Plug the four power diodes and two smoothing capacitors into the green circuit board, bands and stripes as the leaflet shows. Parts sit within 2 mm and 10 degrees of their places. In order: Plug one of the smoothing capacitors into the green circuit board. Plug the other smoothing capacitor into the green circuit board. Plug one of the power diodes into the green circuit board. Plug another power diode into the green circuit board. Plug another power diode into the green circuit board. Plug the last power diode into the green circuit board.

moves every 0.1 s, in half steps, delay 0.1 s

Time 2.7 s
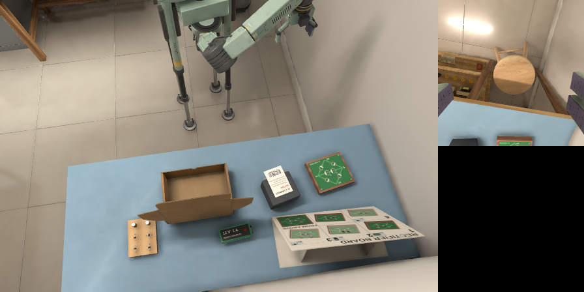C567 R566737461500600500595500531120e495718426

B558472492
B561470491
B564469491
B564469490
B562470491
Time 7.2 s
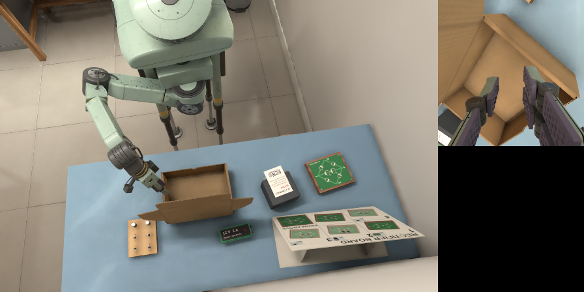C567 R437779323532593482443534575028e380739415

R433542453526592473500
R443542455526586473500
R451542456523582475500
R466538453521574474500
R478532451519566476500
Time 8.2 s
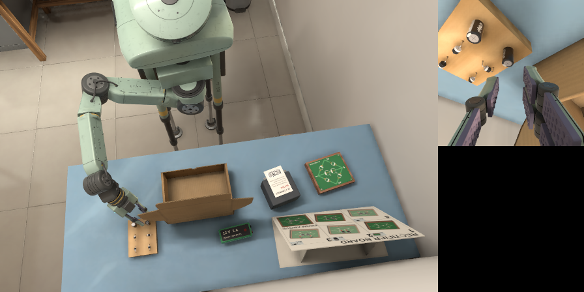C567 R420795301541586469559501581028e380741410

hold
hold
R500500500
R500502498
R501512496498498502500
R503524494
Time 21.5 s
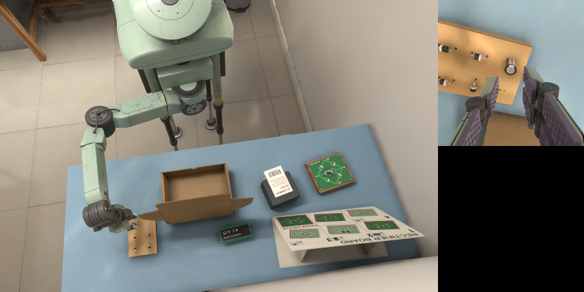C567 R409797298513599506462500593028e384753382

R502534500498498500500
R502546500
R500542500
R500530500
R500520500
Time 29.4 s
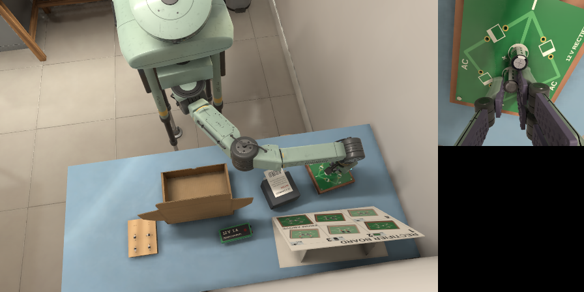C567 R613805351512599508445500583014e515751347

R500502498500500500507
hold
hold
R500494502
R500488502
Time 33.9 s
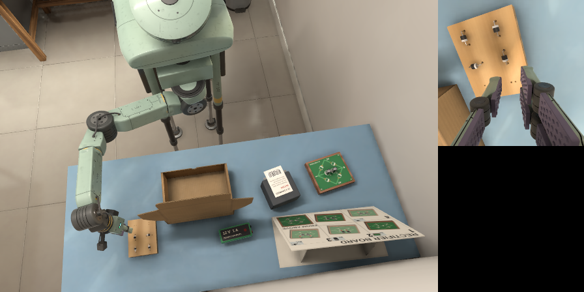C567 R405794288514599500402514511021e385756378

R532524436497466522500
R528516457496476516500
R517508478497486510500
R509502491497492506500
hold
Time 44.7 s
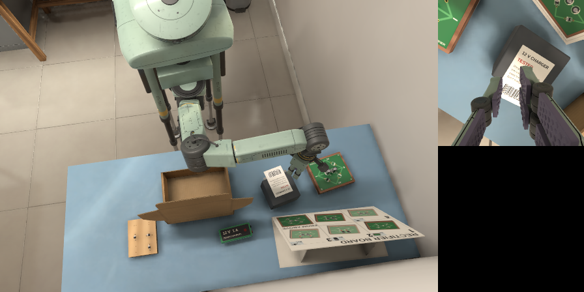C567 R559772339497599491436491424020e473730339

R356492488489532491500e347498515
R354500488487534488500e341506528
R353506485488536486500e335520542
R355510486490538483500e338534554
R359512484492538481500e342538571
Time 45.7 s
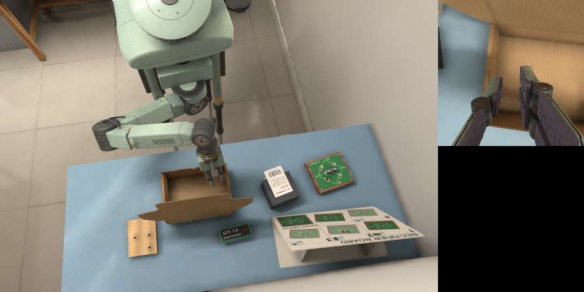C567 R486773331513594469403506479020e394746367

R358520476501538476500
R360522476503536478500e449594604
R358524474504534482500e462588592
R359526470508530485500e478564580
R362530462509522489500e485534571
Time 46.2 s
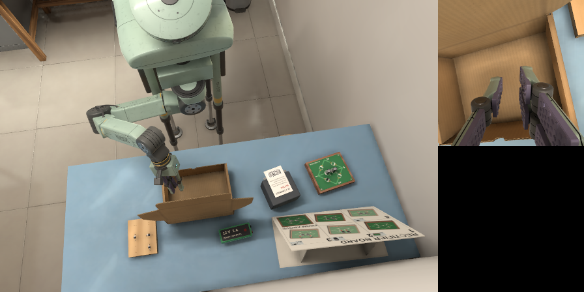C567 R450778326522591465404527511020e377771396

R371534455511516495500e492510545
R378536446514506502500e495476524
R391538438517498508500
R408538428518488514500
R433536421518478520500e517440432
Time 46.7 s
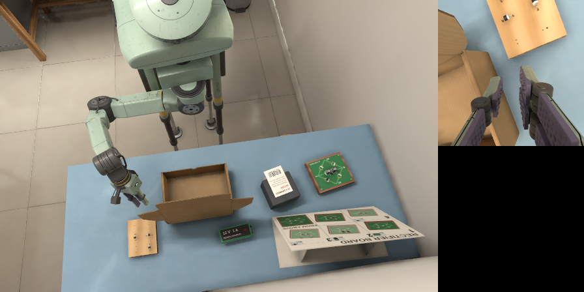C567 R417787314522594473407529524020e375772405

R458532418519470525500e527430413
R476528418519466525500e537444402
R498528421517464524500e545448401
R513526431513466522500e548450411
R520518454510472519500
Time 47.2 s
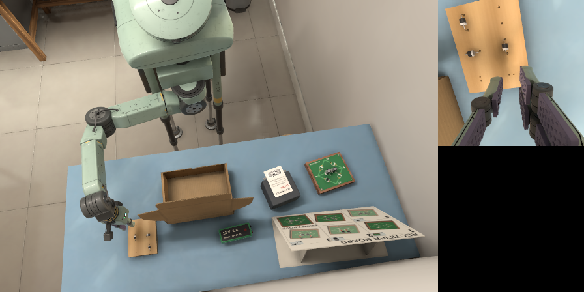C567 R406795294509599494400509502020e382759383

R518512472506478513500
R512506485
R507500495499496504500
R502498498
hold
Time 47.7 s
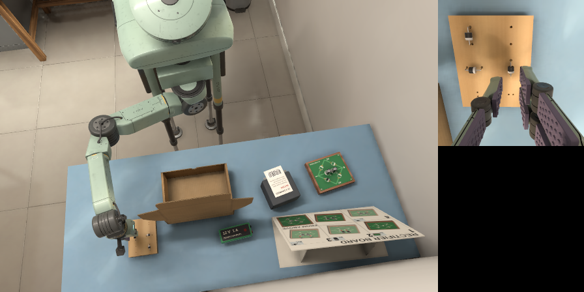C567 R409798287500600501401500487020e388755373

R500502500
R502520500
R502540500
R500546500500498498500
R498538500
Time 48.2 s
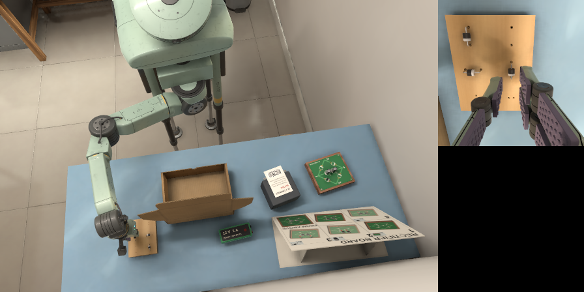C567 R409802287500600500401500487020e387757373

R500526500498500500500
R502514500
R500506500
R498502500
R500502500500500500480
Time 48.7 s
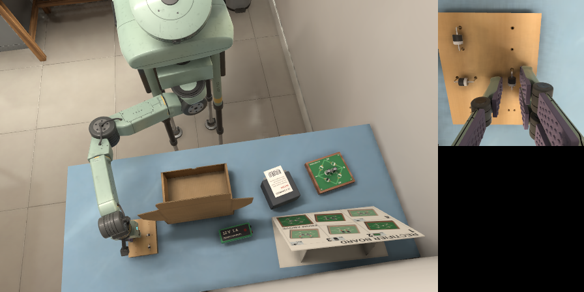C567 R409808287500600499401500487020e386760374

hold
R500500500
hold
hold
hold
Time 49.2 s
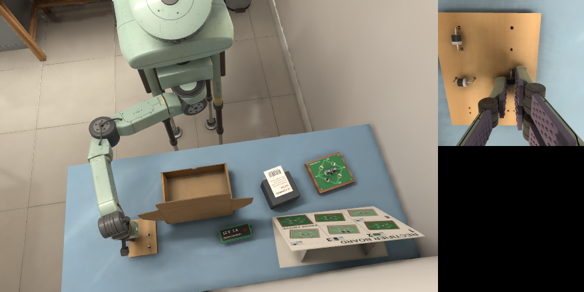C567 R409808287500600499401500487008e386760374

hold
hold
hold
R500494500
R500490500
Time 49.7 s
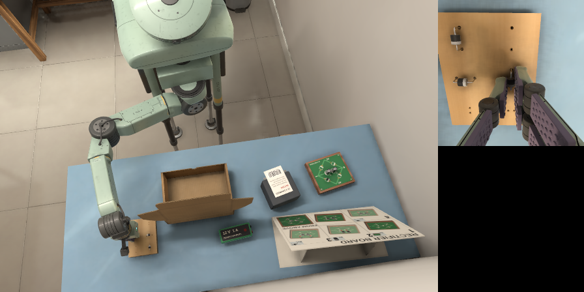C567 R409808287500600499401500487007e386760374

R500482500
R500474500
R500460500
R499450504500502498500
R487450523495508491500
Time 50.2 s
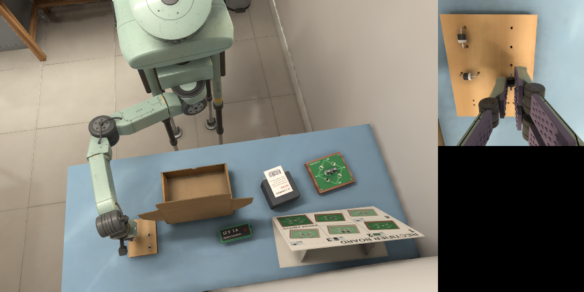C567 R409802287500600499401500487007e387757374

R476456545490518485500
R477460568485528478500
R494460578483532474500
R518460581483534472500
R543458578487536472500
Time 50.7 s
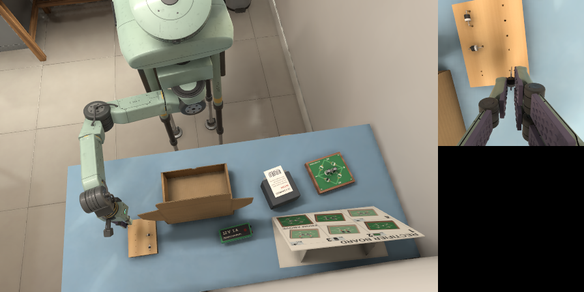C567 R406791300513598488401513504007e379757392

R569456575489534474500
R592456568491530477500
R612462558494524483500
R624466552498520488500
R636472543499514492500
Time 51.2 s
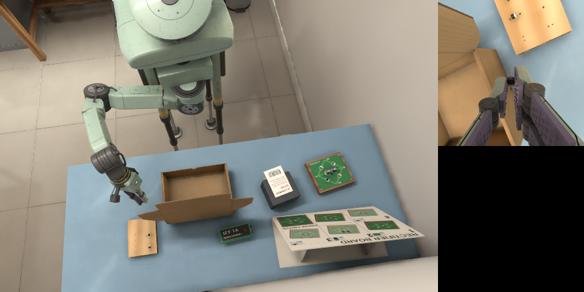C567 R425780318526592472410534528007e375758412

R640476538501510494500
R643482532504506499500
R645484530506504503500e533426430
R646486528505502505500e546428407
R646490526507502507500e555458370
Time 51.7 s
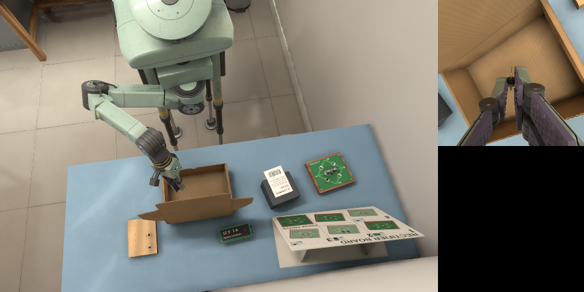C567 R460774327524592470414534537007e380743403

R648490525509502509500e574484332
R644492522509502509500e595498324
R642490522509500509500e619492340
R644492522511500509500e639490354
R643494520511500509500e652482382
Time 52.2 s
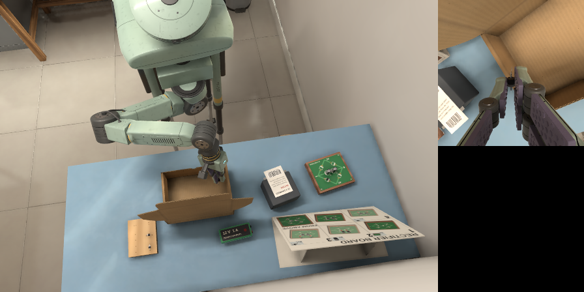C567 R497771333516596477412524541007e401736364

R645494520511500509500e661482403
R647494519511500509500e667486422
R645496518511500507500e662484448
R643502516511500507500e655480471
R643506516509500505500e651486485
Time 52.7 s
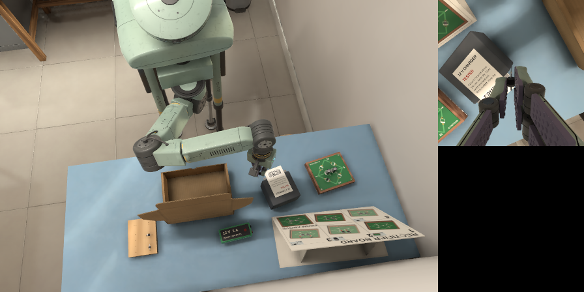C567 R534770338506599488411511543007e443731341

R643514514508500503500e646498494
R639522514508498503500e641512502
R637534513506498501500
R637546513504500501500
R637556513504502499500
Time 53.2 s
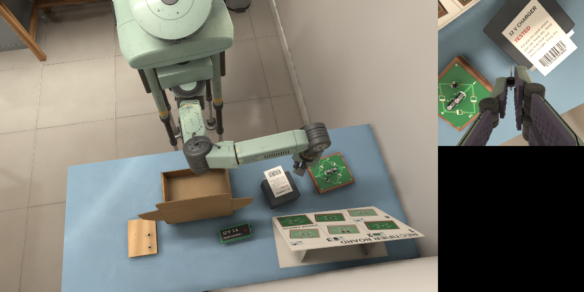C567 R570774342500600497410502544007e482732339

R635562513
R628562510500500498500
R622562509500500498500
R608558510
R586548507498500498500
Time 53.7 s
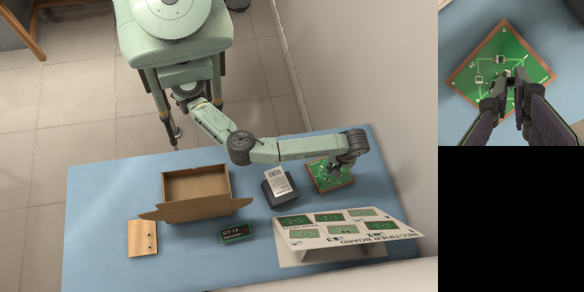C567 R604789346499600500411499545007e516742350

R558530503
R534518500498502498500
R515508496
hold
hold
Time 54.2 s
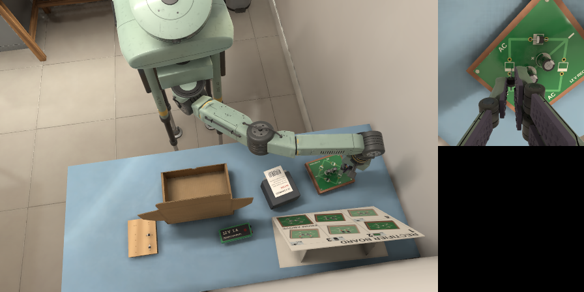C567 R618796347499600499411500546007e530749361

hold
R500518498499498496500
R501534496497498492500
R499536496
R500526498
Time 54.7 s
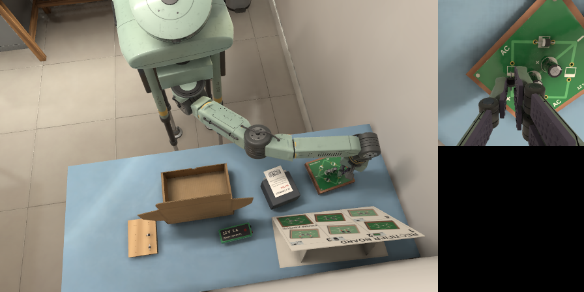C567 R618801346503600498411504545007e527750358

R500518500
R500514500
R500510500
R500510500
R500516500
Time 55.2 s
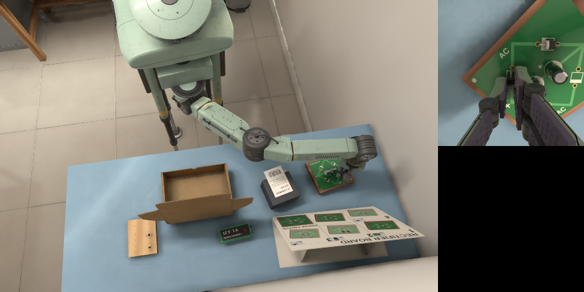C567 R618804347504600498411504545007e526751356

R500514498
R500506500
hold
hold
R500502498500500500510
R500502498500500500507
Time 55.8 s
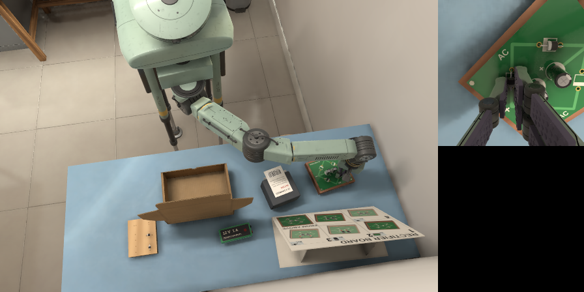C567 R618806347504600498411504545007e526752355

hold
hold
R500496502
R500490502
R500478500
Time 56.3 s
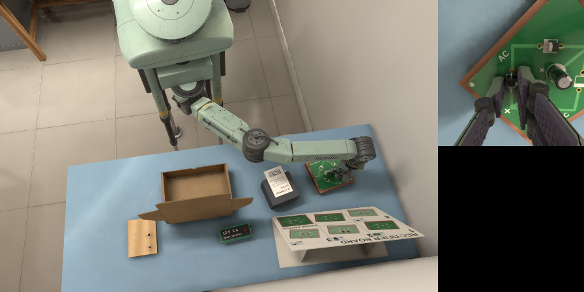C567 R618807346504600498411504545015e526752355

R500466500
R500456500
R500448500
R482442498500502500500
R450440496500504500500
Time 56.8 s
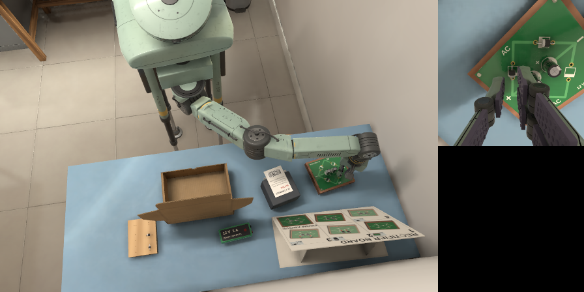C567 R618797346504600498411504545014e526748357

R413440489502508502505
R387440486502510502500
R371442486502514502500
R365446485501514504500
R363452485501516504500e378476458
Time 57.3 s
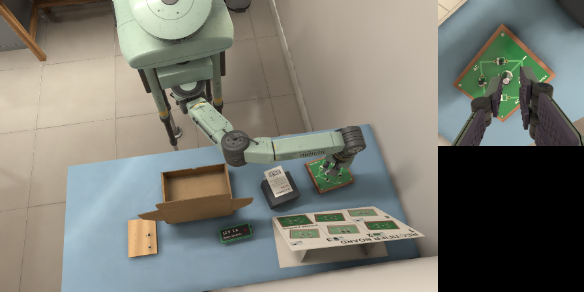C567 R595782344503600497414504551019e504737346

R363460485502518502500e373484466
R357468482502522500500e364484475
R357476482502524500500e363484487
R357486484500524500500e357492496
R355494484500524498500e350500507
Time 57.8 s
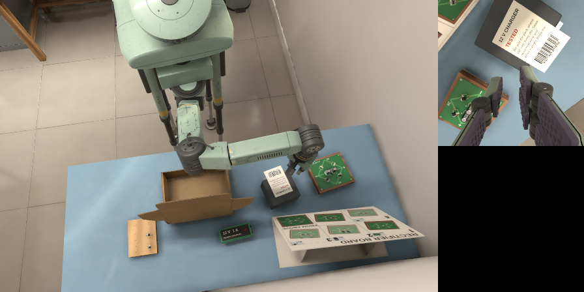C567 R560772340503600497424505565020e470731338

R353502481501526494500e345510517
R355506482501528492500e345520527
R353510481501528492500e344530539
R355510482503526490500e350538554
R355510480503524490500e354536572
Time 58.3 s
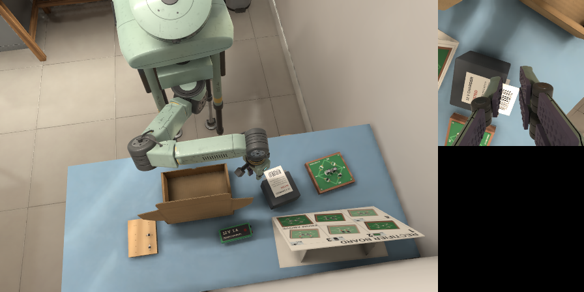C567 R523773336509599494442510581020e430734344

R354512477505524489500
R358512478506522487500
R356512476508522487500
R356512476508522487500
R354512475508522487500e417558602
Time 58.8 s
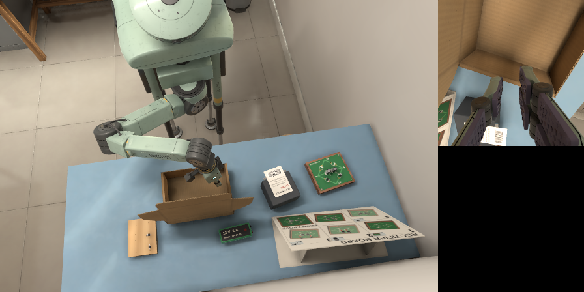C567 R486775331519598495461512591020e396747365

R358514474508520487500e432534608
R356516472510520487500e444524608
R356518472510520487500e460522592
R359522470510518487500e472514579
R361526466510516487500e481516558
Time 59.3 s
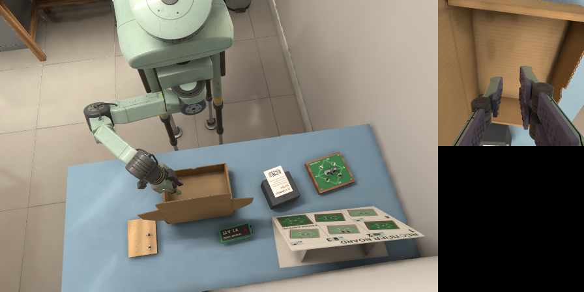C567 R449779325531595498479509597020e379758391

R364532463510514487500e489502541
R375536454509510489500e496500514
R390538444509508493500e504500482
R422536434509504495500e514486453
R453532424508500497500e525478431
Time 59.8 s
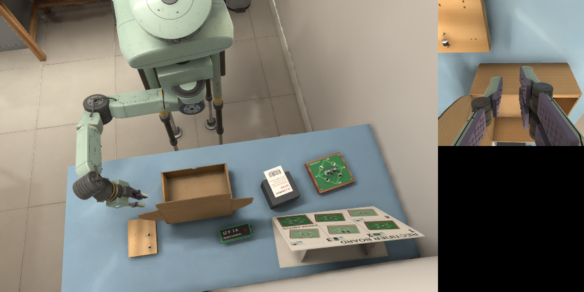C567 R416787314542591502491502600020e377760398

R487528414508496499500
R521526410508492503500
R547524415507492505500
R561524431509494507500
R559520451509496507500
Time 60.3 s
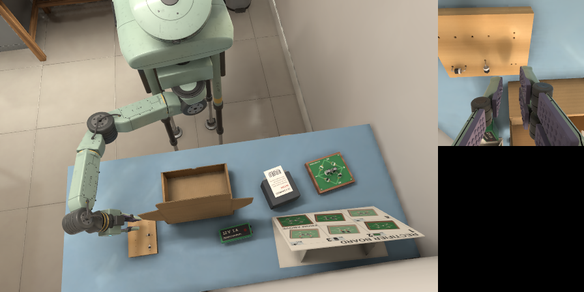C567 R414794294543589511487494599020e386757376

R546514474509500507500
R523506491505502507500
R510502497
hold
hold
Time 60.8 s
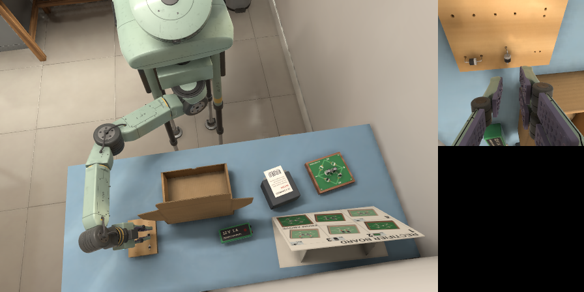C567 R423797287538591518486486598020e393757365

hold
R500522500502502500500
R500542500
R500550498
R500538498
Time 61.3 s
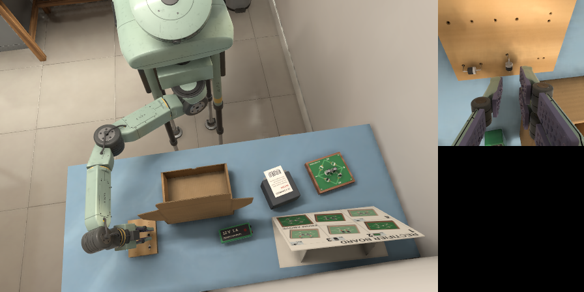C567 R423803287538590518487485598019e392759365

R502522500
R500514502
R500506500
hold
hold
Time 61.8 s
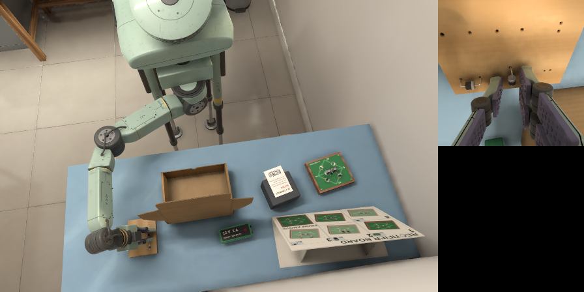C567 R423807287539590518487486598019e392762366

R500500500500500500480
hold
hold
hold
hold
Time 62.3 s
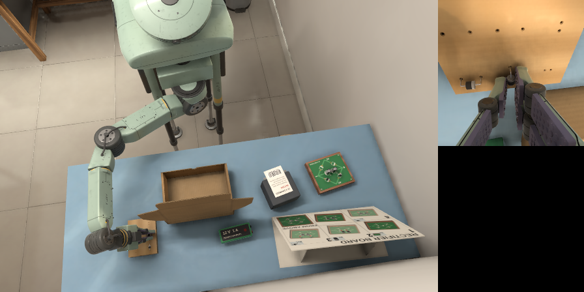C567 R423807287539590518487486598008e392762365

hold
hold
hold
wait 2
R500494500
R500490500
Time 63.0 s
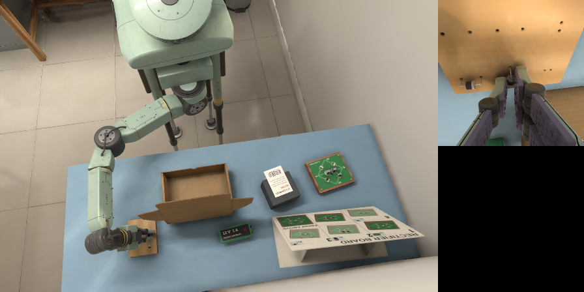C567 R423807287539590518487486598008e392762365

R500482500
R500474500
R500460500
R496452503
R466454516497498496500e492470519
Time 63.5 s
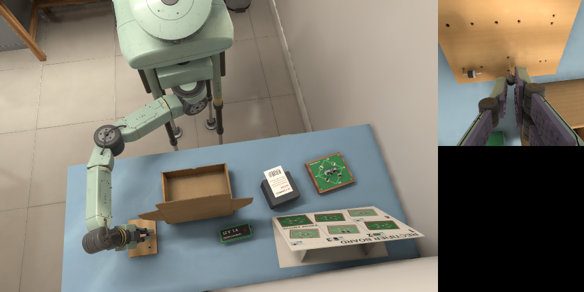C567 R423802287539590518487486598008e392759365

R435464536493494491500e474472547
R426472561487492488500
R442474579483488490500
R475470590479482491500
R511462592475476493500
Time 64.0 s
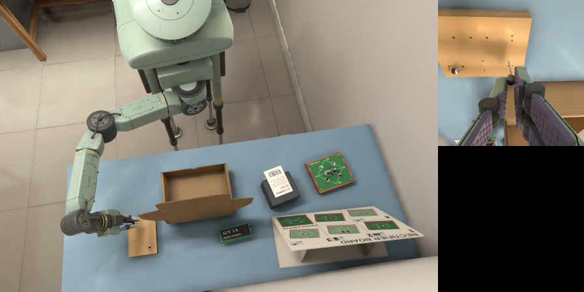C567 R410792299543589512481496598008e384754380

R549452589470468496500
R581444581466462498500
R606446568464454499500
R620452557461448503500
R631460549461440507500e498508498
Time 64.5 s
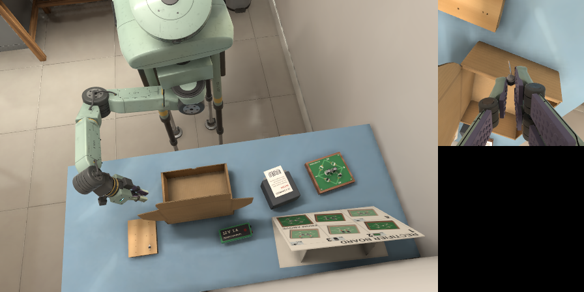C567 R424780320543590499454523586008e377753404

R638466544460434511500
R639476536462430515500
R643480534464424518500
R641484530465418520500
R642488528467414524500e551476381
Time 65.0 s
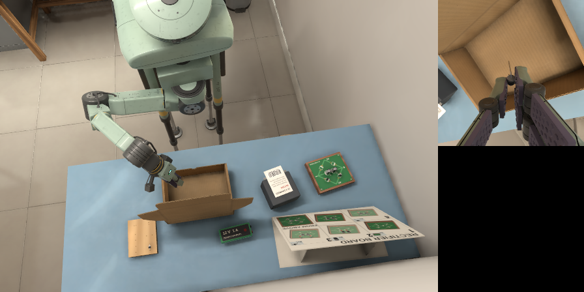C567 R458772331534593491413535534008e379751396

R642490528470412527500e573468366
R646490528474408527500
R646490526476404529500
R642492526480404530500
R644492524484404530500
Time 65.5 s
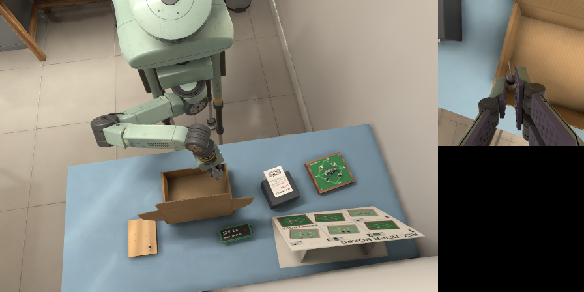C567 R495770338519598489412512453008e400740364

R644494524486406530500
R644496526488406531500
R642498526490408529500
R644506524494412530500e684488461
R640514522495418528500
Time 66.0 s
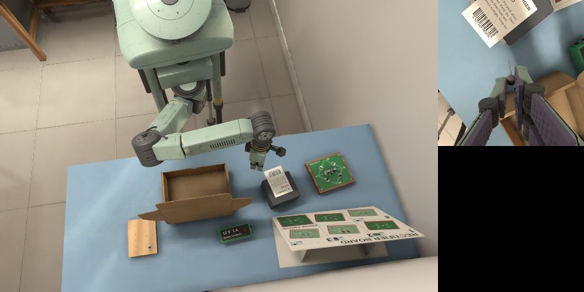C567 R531768344501599486479487403008e443727343

R642528524493418527500
R638540524491422523500
R632554521490428519500
R629566518488434517500
R625574516488440515500
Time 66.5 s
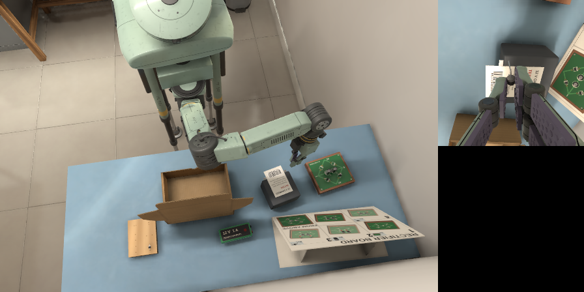C567 R567776350489597477549485414008e487730342

R619574515486446512500
R603568513487454510500
R579554510487462508500
R554536505489470505500
R532520502492480501500
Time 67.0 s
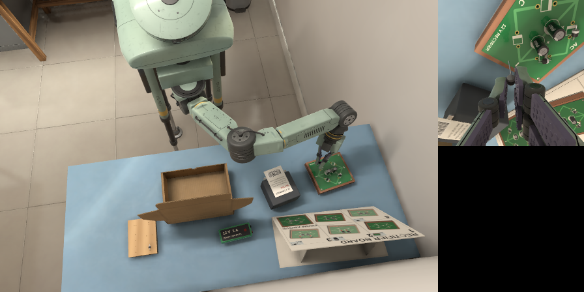C567 R595793354490592462583487447008e514739351

R512510498
hold
R500502498500500500500
hold
R500504500
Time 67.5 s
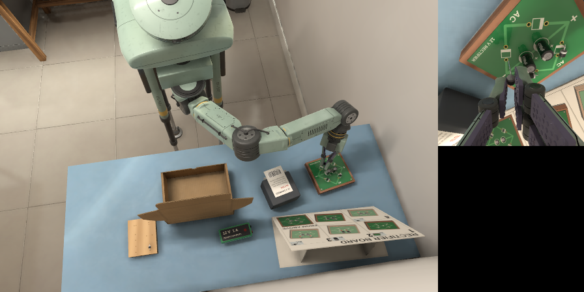C567 R599795354493590458588485455008e517740352

R500518498500502502500
R500534498502502502500
R500536500502502502500
R500526500
R500516500
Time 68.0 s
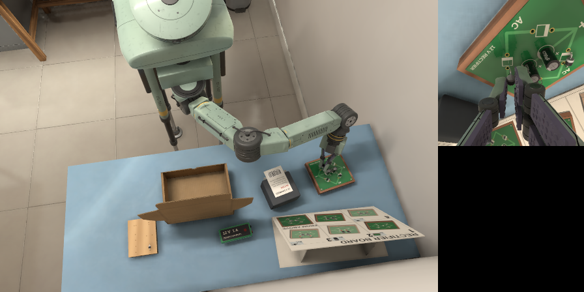C567 R599801354492591459588487454008e518743352

R500512500
R500510500
R500512500
R500512500
R500512500
